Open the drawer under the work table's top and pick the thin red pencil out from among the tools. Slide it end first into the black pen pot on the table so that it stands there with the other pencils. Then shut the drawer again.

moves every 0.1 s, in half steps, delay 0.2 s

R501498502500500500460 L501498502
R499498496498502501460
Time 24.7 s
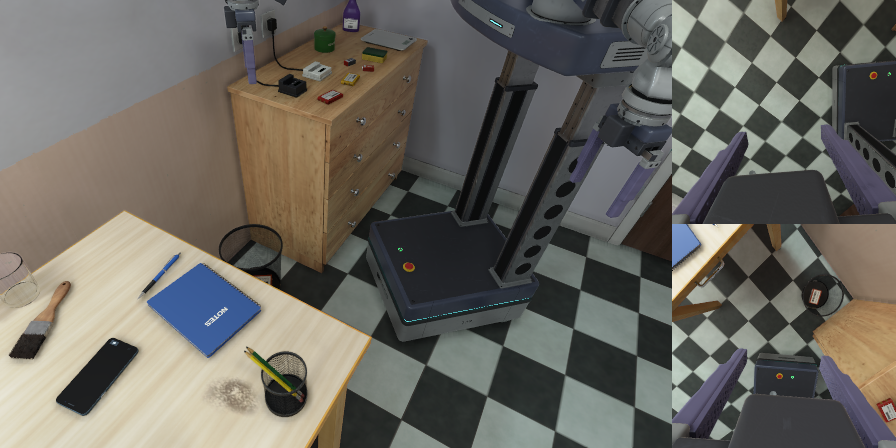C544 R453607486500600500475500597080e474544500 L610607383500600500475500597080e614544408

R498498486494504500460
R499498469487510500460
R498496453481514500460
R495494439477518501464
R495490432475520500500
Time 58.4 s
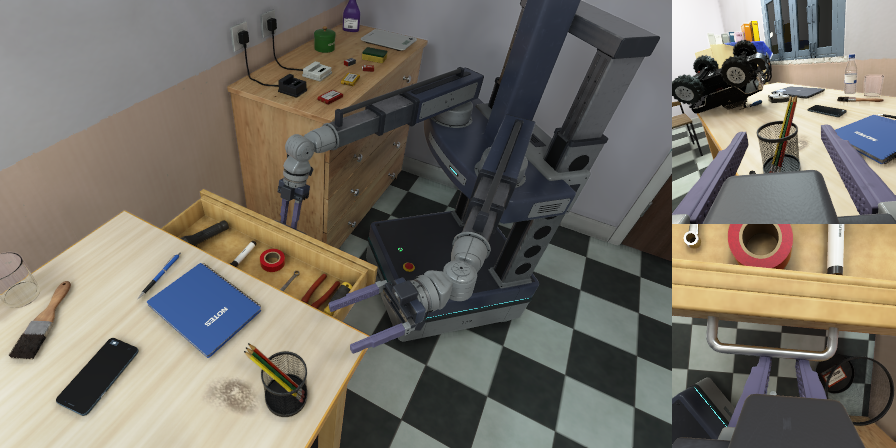C544 R469716465486596475413500549026e496656495 L508659351409505458458500591080e576656399

R456498420
R454498420
R456498420
R456498421
R458498425
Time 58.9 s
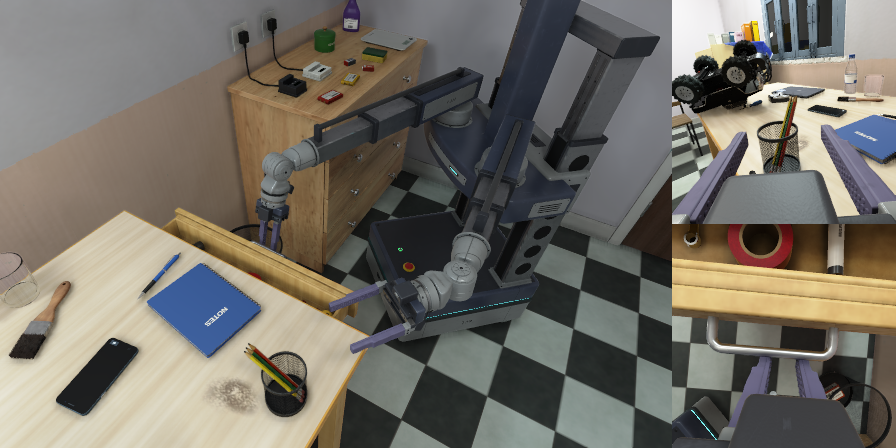C544 R457716443486596475413500549026e483656474 L508659351409505458458500591080e576656399

R458498427
R466498437
R472498452
R481496466
R486496475
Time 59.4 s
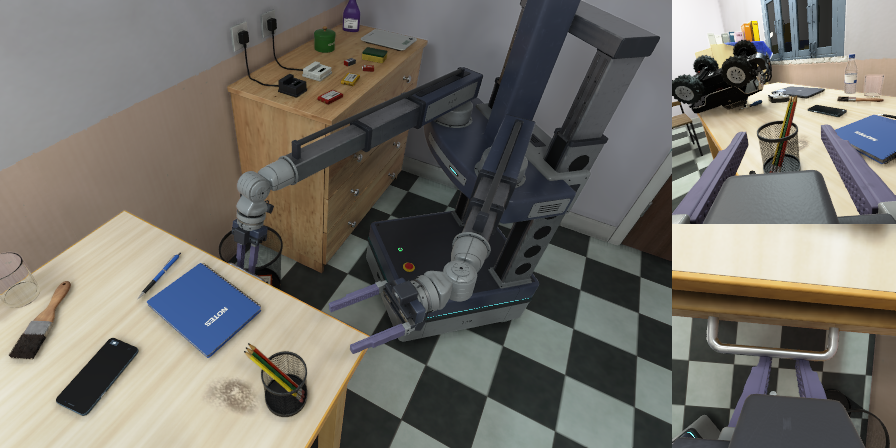C544 R446716424486596475413500549026e472656457 L508659351409505458458500591080e576656399

R491496486
R493498492
hold
hold
R501496502498500501540
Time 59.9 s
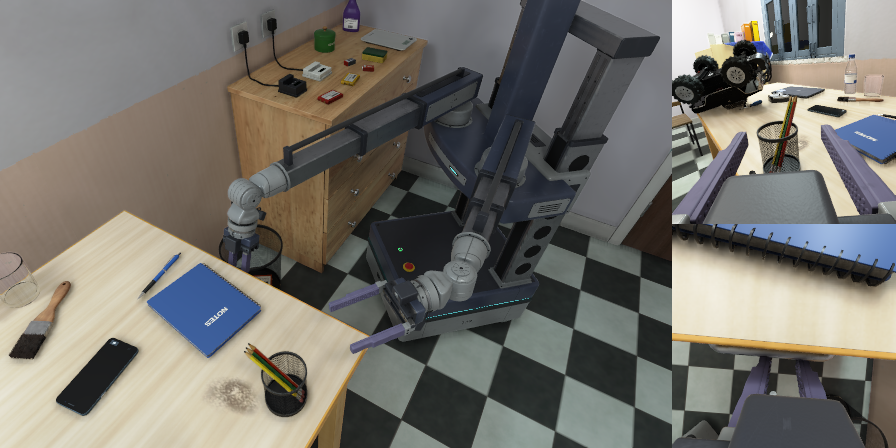C544 R444716420486596475413500549026e470656453 L508659351409505458458500591080e576656399

R507496515498500501540
R520496536498502501540
R530496556498502501540
R532498561500500500540
R531498559500500500540
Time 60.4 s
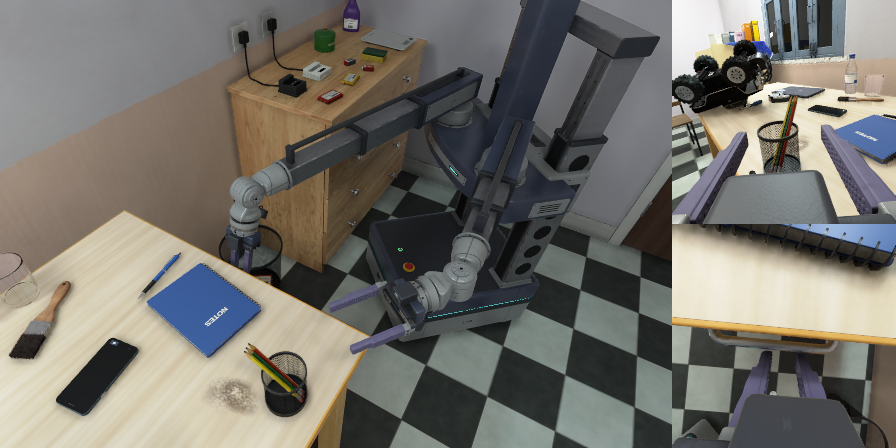C544 R446716425486596474413500549028e474656460 L508659350409505458458500591080e576656399

R525498545500500500538
R517498528
R509498514
R502498506
hold
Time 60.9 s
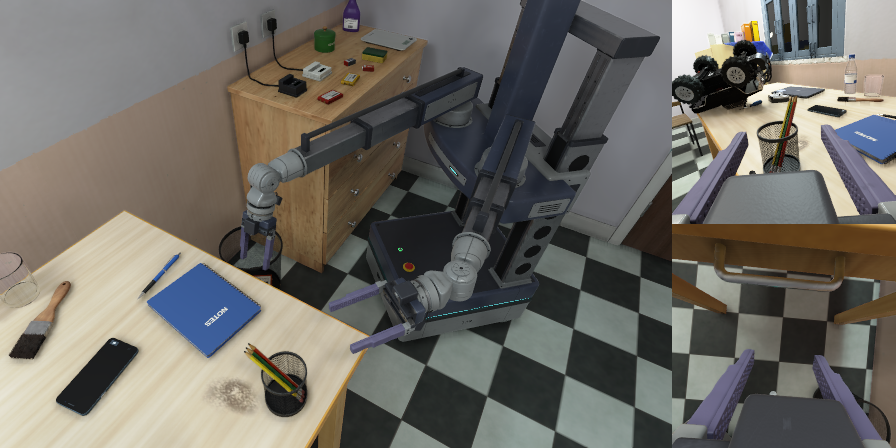C544 R453716436486596474413500549073e480656469 L508659351409505458458500591080e576656399

hold
hold
hold
hold
hold
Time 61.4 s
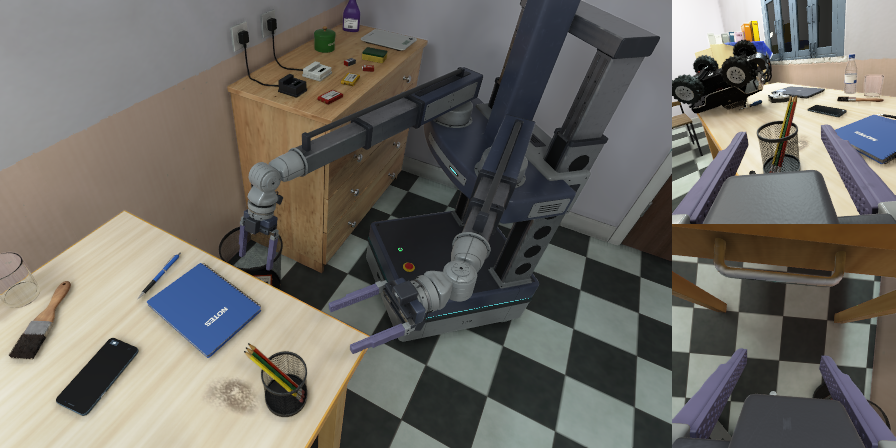C544 R453716436486596475413500549080e480656469 L508659351409505458458500591080e576656399

hold
hold
hold
hold
hold
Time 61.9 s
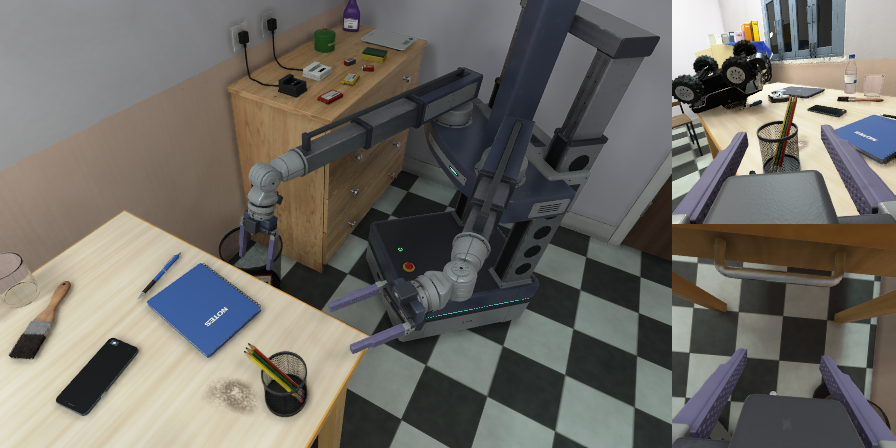C544 R453716436486596475413500549080e480656469 L508659351409505458458500591080e576656399

done
